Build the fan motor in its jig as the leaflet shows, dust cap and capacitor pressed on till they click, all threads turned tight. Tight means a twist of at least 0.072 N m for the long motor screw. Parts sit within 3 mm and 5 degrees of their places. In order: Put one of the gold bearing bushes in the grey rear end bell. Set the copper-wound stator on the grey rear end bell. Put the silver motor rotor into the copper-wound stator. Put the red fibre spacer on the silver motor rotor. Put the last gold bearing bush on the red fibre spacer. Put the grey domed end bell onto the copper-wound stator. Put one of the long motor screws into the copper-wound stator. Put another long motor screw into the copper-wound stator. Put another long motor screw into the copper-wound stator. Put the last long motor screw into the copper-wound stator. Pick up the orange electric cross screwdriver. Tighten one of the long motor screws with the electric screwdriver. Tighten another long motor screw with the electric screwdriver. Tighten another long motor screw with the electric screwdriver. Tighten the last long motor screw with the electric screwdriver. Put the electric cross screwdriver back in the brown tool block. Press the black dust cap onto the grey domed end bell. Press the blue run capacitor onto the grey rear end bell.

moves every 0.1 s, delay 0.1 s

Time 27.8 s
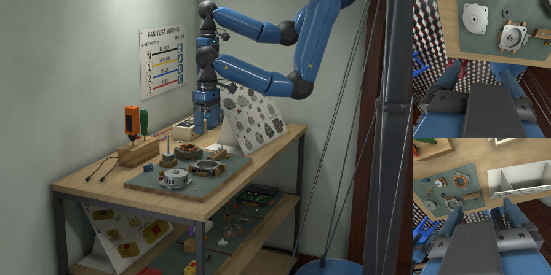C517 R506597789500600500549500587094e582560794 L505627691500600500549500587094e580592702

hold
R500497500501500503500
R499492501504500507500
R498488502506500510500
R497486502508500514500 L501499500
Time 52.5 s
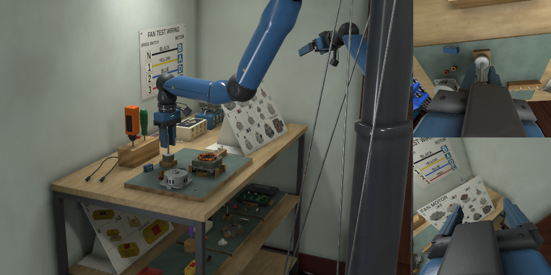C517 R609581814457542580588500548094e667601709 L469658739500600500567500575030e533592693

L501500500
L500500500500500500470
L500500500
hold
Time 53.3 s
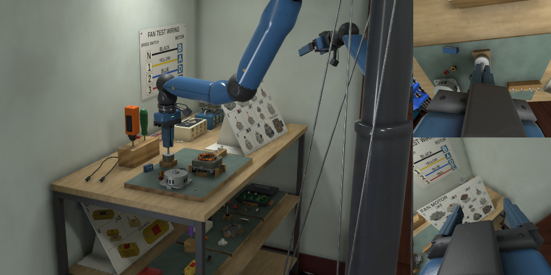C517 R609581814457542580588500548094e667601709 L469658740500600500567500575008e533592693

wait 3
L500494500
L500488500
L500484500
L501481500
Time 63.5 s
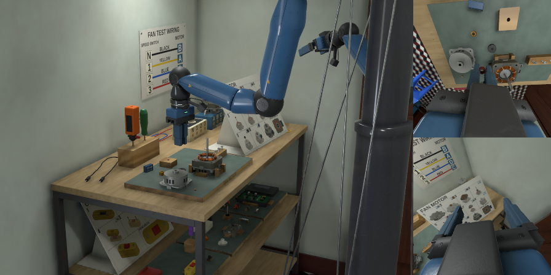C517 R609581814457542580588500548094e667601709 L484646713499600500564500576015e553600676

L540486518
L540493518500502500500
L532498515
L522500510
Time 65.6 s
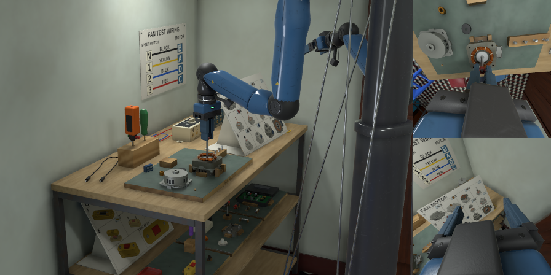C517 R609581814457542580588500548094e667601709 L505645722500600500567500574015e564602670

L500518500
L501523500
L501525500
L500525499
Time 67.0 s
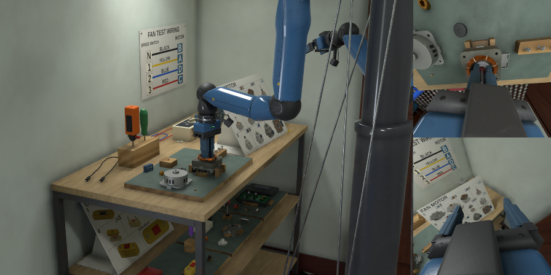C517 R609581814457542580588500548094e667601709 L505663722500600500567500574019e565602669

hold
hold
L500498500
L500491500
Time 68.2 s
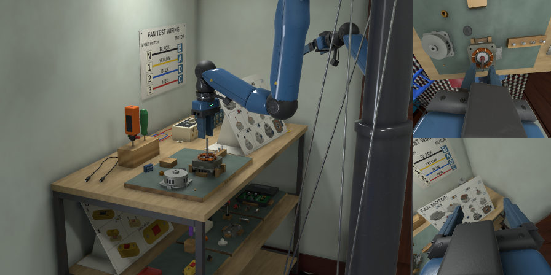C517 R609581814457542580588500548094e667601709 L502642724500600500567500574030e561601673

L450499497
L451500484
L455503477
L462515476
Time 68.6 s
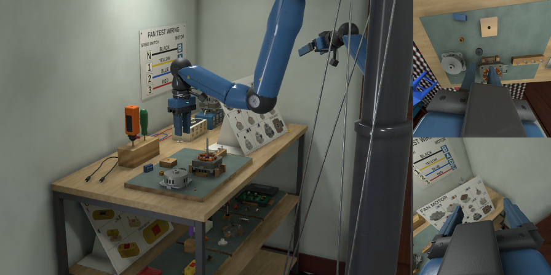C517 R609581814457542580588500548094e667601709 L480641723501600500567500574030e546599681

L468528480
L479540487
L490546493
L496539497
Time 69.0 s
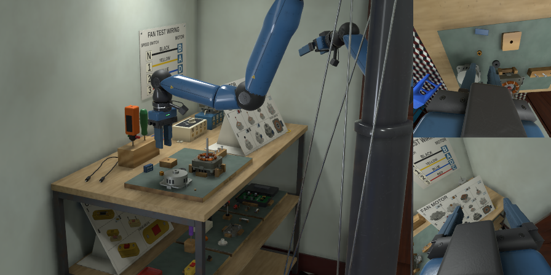C517 R609581814457542580588500548094e667601709 L466653715501600500567499574030e538596681

L498527499
L500514499
hold
hold
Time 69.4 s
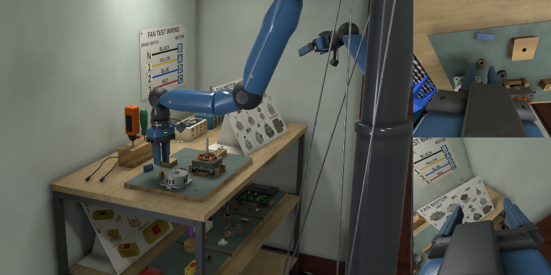C517 R609581814457542580588500548094e667601709 L465665714500600500567500574030e537596682

L500500500
hold
hold
hold
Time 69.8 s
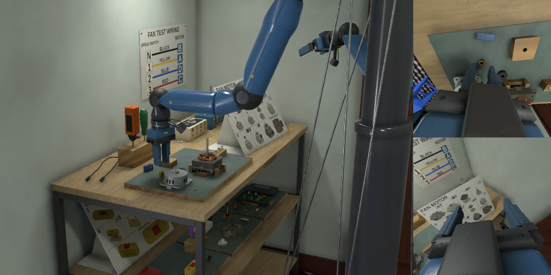C517 R609581814457542580588500548094e667601709 L465666714500600500567500574030e537596682

L500511500
L500521500
L500520500
L500513500
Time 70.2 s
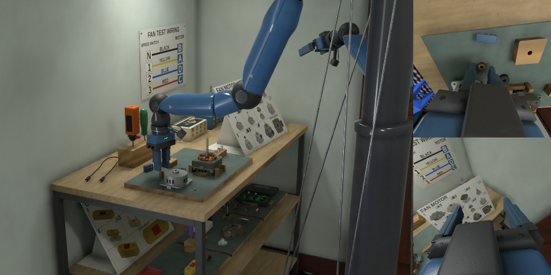C517 R609581814457542580588500548094e667601709 L465672714500600500567500574030e536596682

L500506500
hold
hold
L500500500500500500470
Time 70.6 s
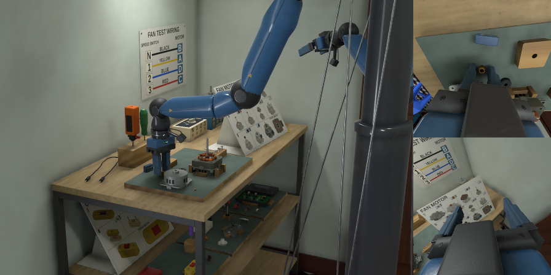C517 R609581814457542580588500548094e667601709 L465674714500600500567500574030e536595682

hold
hold
hold
hold
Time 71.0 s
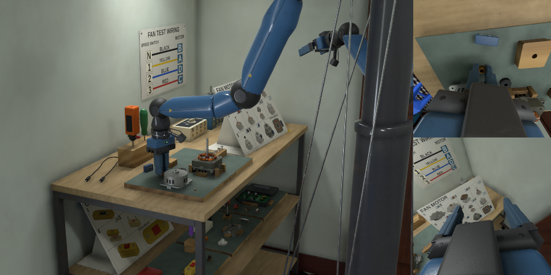C517 R609581814457542580588500548094e667601709 L465674714500600500567500574015e535595682

hold
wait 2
L501486500
L503470501
L511460502
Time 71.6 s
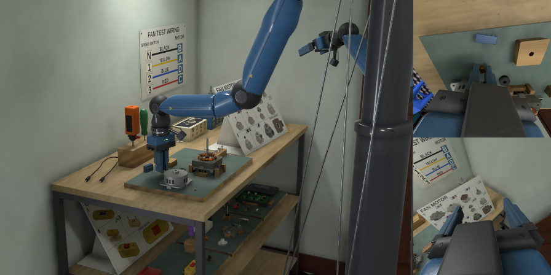C517 R609581814457542580588500548094e667601709 L465670714500600500567500574015e536596682

L520456504
L529457506
L537462507
L541466508
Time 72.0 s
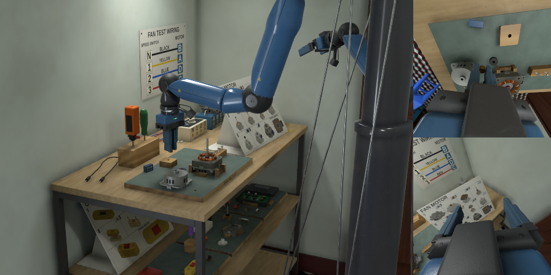C517 R609581814457542580588500548094e667601709 L475651716499600500567500574015e545598680

L543470509
L547478510
L548487510
L540494508
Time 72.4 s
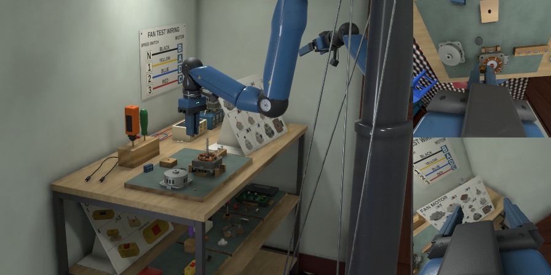C517 R609581814457542580588500548094e667601709 L495640720499600500567500574015e556601675

L529498505
L515500503
hold
L501500500
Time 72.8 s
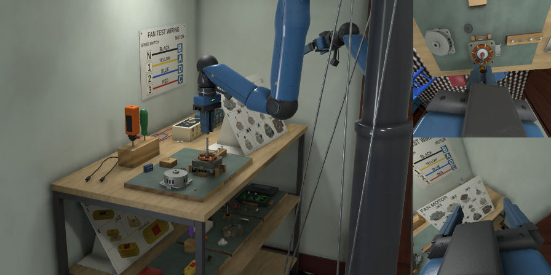C517 R609581814457542580588500548094e667601709 L505639722500600500567500574015e563601671

L500500500
hold
hold
hold
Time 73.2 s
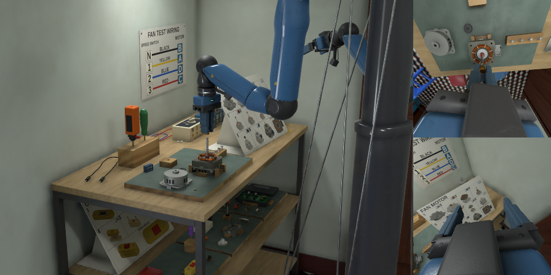C517 R609581814457542580588500548094e667601709 L505639722500600500567500574015e563601671

L501504500
L501508500
L500508500
L500507500
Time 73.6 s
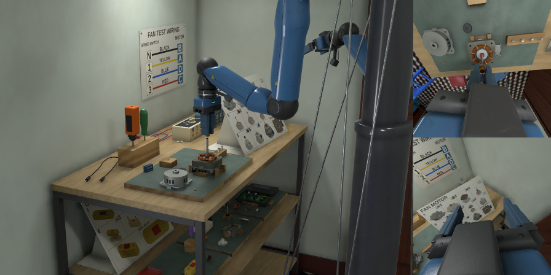C517 R609581814457542580588500548094e667601709 L505641722500600500567500574015e563602671

L500506500
L500505500
hold
hold
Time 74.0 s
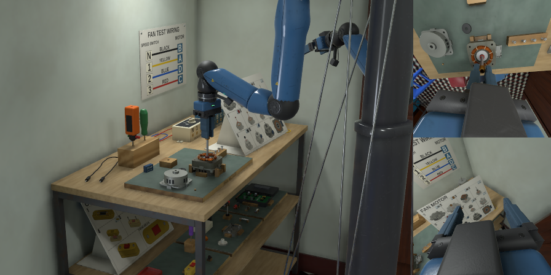C517 R609581814457542580588500548094e667601709 L505644722500600500567500574015e564602671

hold
L500512500
L500524500
L500528500
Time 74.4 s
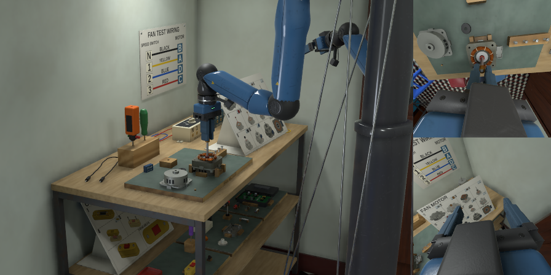C517 R609581814457542580588500548094e667601709 L505647722500600500567500574015e564602670

L500528500
L500521500
L500513500
L500506500
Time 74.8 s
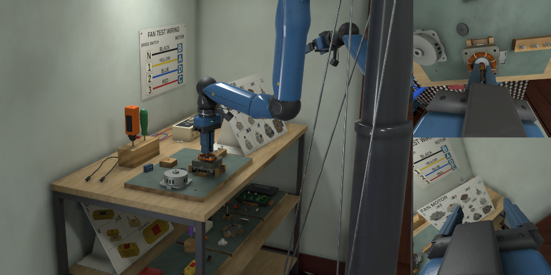C517 R609581814457542580588500548094e667601709 L505658722500600500567500574015e565602670

hold
hold
L500500500500500500511
hold
hold
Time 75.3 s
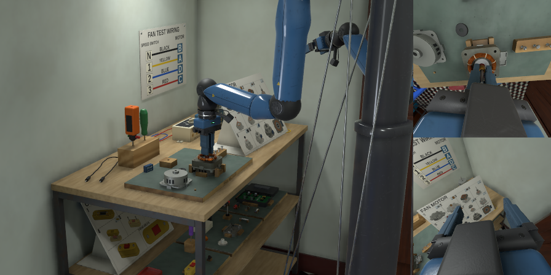C517 R609581814457542580588500548094e667601709 L505659722500600500567500574015e565602670

hold
hold
hold
L500493500
L500481500
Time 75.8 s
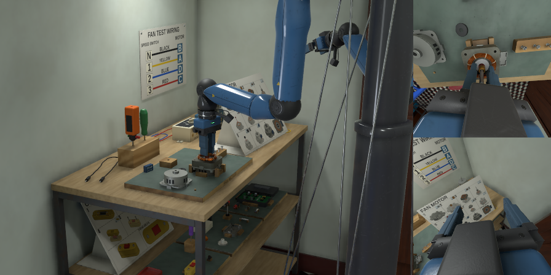C517 R609581814457542580588500548094e667601709 L505659722500600500567500574026e565602670

L500470500500500500540
L500463500500500500540
L492467491500500500540
L479480475500500500540
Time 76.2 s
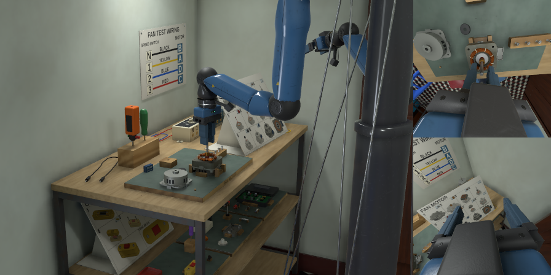C517 R609581814457542580588500548094e667601709 L505647722500600500567500574026e564602670

L468491464500500500540
L464497460500500500540
L464503460500500500540
L465510461499500500527
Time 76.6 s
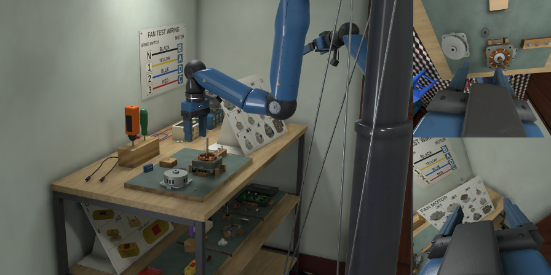C517 R609581814456542580588500548094e667601709 L493641708500600501567499574067e561601671

L471521467
L480536477
L489541486
L495534493
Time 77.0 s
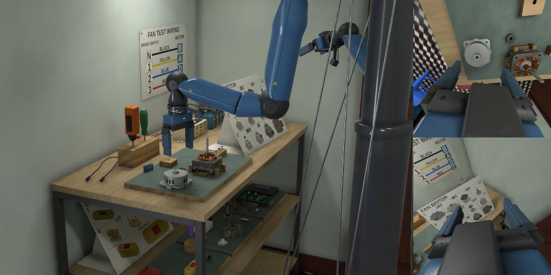C517 R609581814457542580588500548094e667601709 L480651695501600501567499574094e556601672

L498522497
L499510499
hold
hold
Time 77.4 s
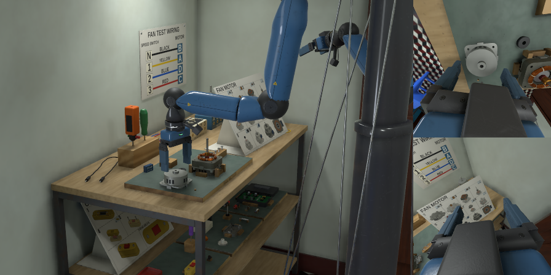C517 R609581814457542580588500548094e667601709 L479661693500600500567500574094e556601672

hold
hold
L500507500
L499515500
L499518500
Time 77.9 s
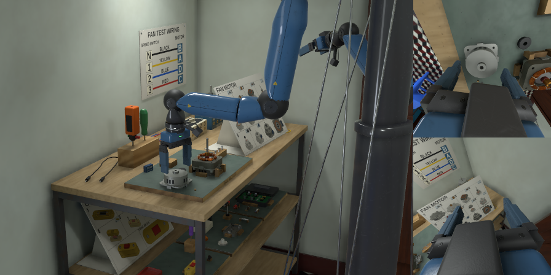C517 R609581814457542580588500548094e667601709 L479663693500600500567500574094e556601672

L499517500
L500513500
L500508500
L500504500
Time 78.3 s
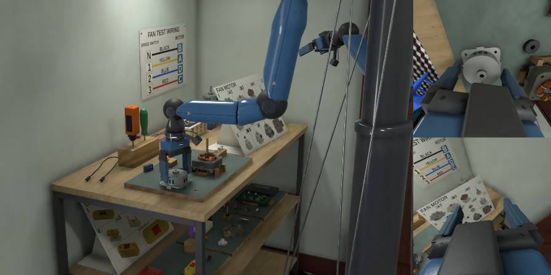C517 R609581814457542580588500548094e667601709 L478670693500600500567500574094e555601672

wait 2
L500500500500500500460
L500500500500500500460
L500499500500500500460
hold
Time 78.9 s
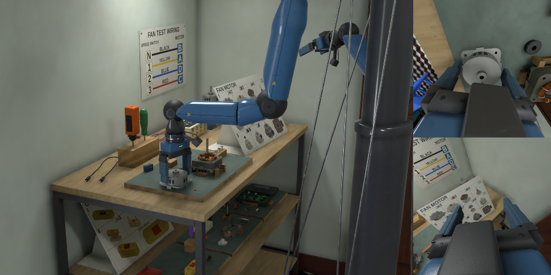C517 R609581814457542580588500548094e667601709 L478671693500600500567500574094e555601672

hold
L501500500500500500460
L501500500500500500490
L500500500500500500490
L500500500500500500490
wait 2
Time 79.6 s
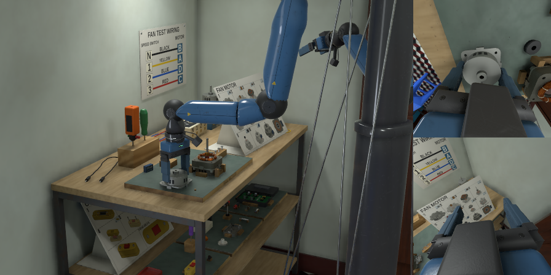C517 R609581814457542580588500548094e667601709 L479671693500600500567500574079e555601672

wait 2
L501487500
L502472502
L506461508
L513456514
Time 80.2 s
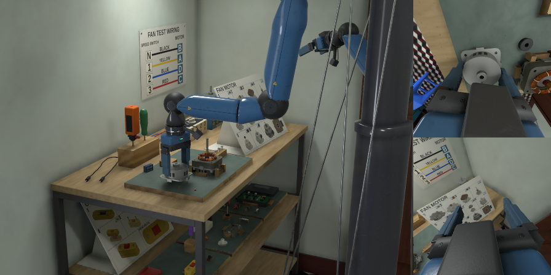C517 R609581814457542580588500548094e667601709 L479662693500600500567500574079e556601672

L520458521
L524463527
L526467530
L529471532501499499500
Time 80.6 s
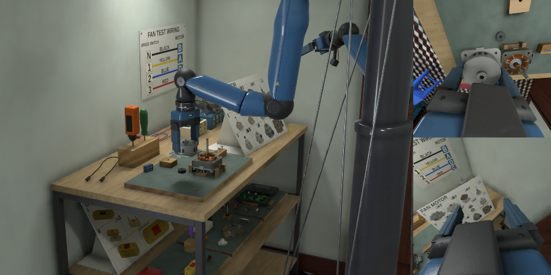C517 R609581814457542580588500548094e667601709 L488645703499600500567501574079e560601671

L531479535
L531487535
L526494529500500500500
L519498521
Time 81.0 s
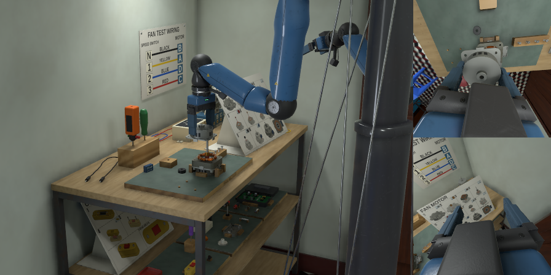C517 R609581814457542580588500548094e667601709 L501637718499600500566500575079e562601672

L510500511
L503500503
hold
hold
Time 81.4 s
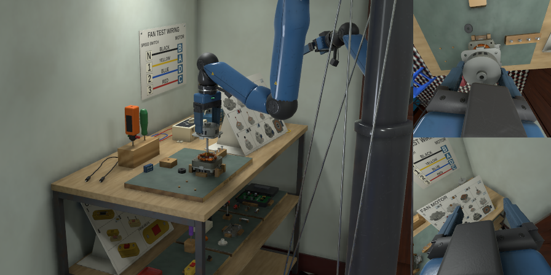C517 R609581814457542580588500548094e667601709 L505637722499600500566500575079e563601672

L500510500500499500500
L500519500
L500518500
L500514500
